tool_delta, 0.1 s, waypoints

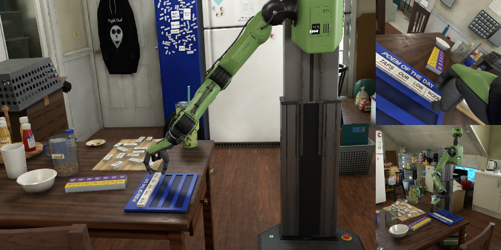R -165 606 1463, -10 100 2, -98 -10 14, 32, tips 15 22 125, 24 69 125, 6 69 126, -10 43 56. Base. Camera 653, -2 28 96, 100 7 0

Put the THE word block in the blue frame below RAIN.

R503503453501500500498t500502500i500499500m500500500r500498507 B500500500
